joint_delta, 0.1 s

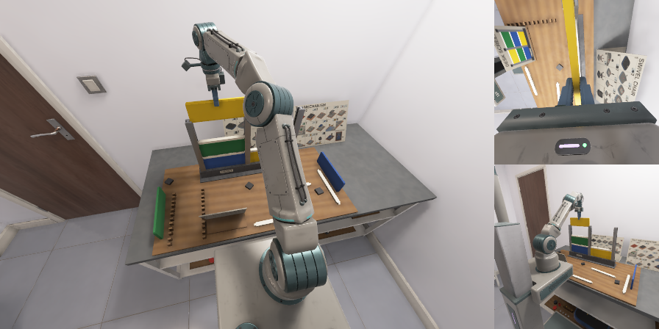R joints 2 45 37 44 -25 97 -67, 671 133 498, 0 0 -100, 100 0 0, 11. Torso joints 606. Base. Head -11 49. Camera 0 135 854, 64 -13 -76, -20 -98 0

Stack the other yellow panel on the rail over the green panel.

R513494500548505462508489 B500500500 E501500
